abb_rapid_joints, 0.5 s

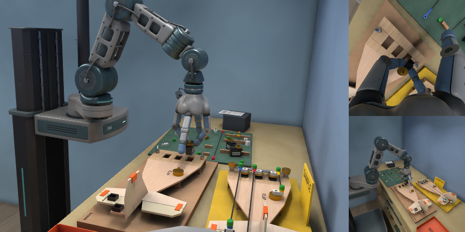R joints 42 -42 16 114 -1 50 -2, 532 -103 912, 0 1 -100, 100 5 0, 16, tips 0 -18 158, 109 0 149, 0 17 158, -110 0 149. Torso joints 576. Base. Camera 848 -1126 1254, -34 91 -24, 93 35 4
MoveAbsJ [41.8,-42.1,15.9,114.1,-1.3,50.2,-1.5], vmax, fine, tool0;
g_MoveTo 16.1;
Set_thumb [0.0,-18.0,157.6];
Set_index [109.0,0.0,149.3];
Set_middle [0.0,17.1,157.7];
Set_ring [-109.7,0.0,149.0];
Set_torso [575.9];
Set_base [0.0,0.0,0.0];

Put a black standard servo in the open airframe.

MoveAbsJ [41.7,-42.1,17.2,114.8,-1.0,48.2,-1.7], vmax, fine, tool0;
g_MoveTo 1.5;
Set_thumb [0.0,-13.5,155.6];
Set_index [109.1,0.0,149.2];
Set_middle [0.0,10.6,154.9];
Set_ring [-110.2,0.0,148.7];
